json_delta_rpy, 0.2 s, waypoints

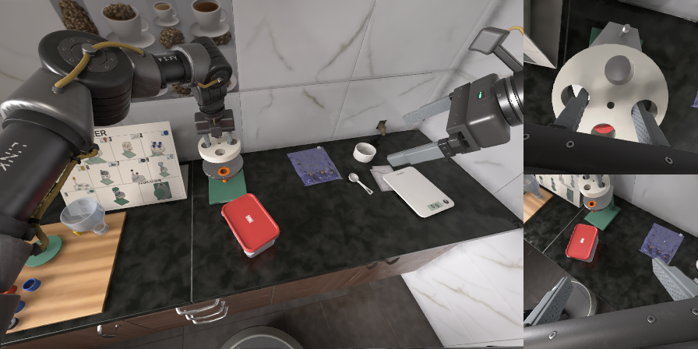R 428 -261 466, 41 49 -77, 83 -55 9, 110. L 681 131 237, 10 2 -99, 17 -99 0, 58. Base. Camera 129 -2 708, 66 -1 -75, -1 -100 0

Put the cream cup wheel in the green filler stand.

{"right": {"position": {"x": -0.3, "y": 0.1, "z": 0.1}}, "left": {"position": {"x": 0.2, "y": -1.2, "z": 0.3}, "grip": 0.18}}
